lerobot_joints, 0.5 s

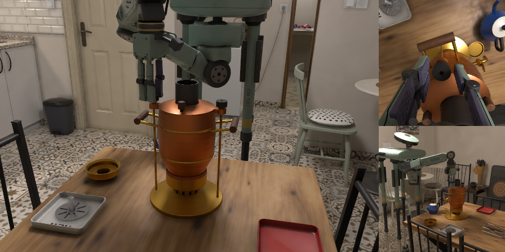R joints 55 118 -77 82 -62 105 -38, 734 -68 299, 0 0 -100, -96 29 0, 37. Torso joints 599. Base. Camera 1523 215 522, -91 -22 -35, -23 97 1
{"j1.pos": 55.0, "j2.pos": 118.3, "j3.pos": -76.9, "j4.pos": 82.5, "j5.pos": -62.5, "j6.pos": 105.2, "j7.pos": -38.4, "grip.pos": 31, "t1.pos": 598.7, "forward.pos": 0.0, "left.pos": 0.0, "turn_left.pos": 0.0}

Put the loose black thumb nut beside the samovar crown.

{"j1.pos": 55.4, "j2.pos": 119.3, "j3.pos": -77.9, "j4.pos": 82.6, "j5.pos": -61.4, "j6.pos": 104.1, "j7.pos": 30.6, "grip.pos": 31, "t1.pos": 598.9, "forward.pos": -0.1, "left.pos": -0.1, "turn_left.pos": 0.0}
